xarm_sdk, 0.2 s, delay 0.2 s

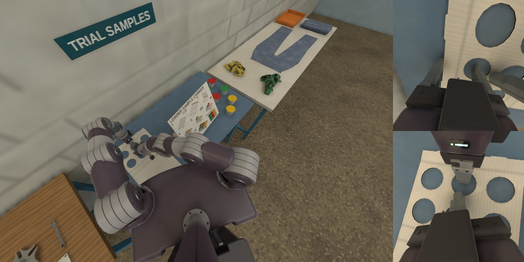R 452 291 21, 43 51 -75, 77 -64 0, 0. L 532 334 14, 3 2 -100, -86 -51 -4, 69. Base. Camera 5 -17 919, 45 -14 -88, -30 -95 0
right.set_servo_cartesian([451.7, 290.5, 20.8, 179.7, -41.4, 50.4])
right.set_gripper_position(0)
left.set_servo_cartesian([532.1, 333.8, 13.7, -177.9, 0.1, -59.6])
left.set_gripper_position(624)
base.move(0.0, 0.0, 0.0)

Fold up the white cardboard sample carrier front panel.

right.set_servo_cartesian([453.0, 290.7, 10.7, 179.7, -41.2, 50.4])
left.set_servo_cartesian([517.8, 326.5, 22.3, -180.3, 0.4, -59.7])
left.set_gripper_position(597)
base.move(-0.1, 0.1, 0.0)
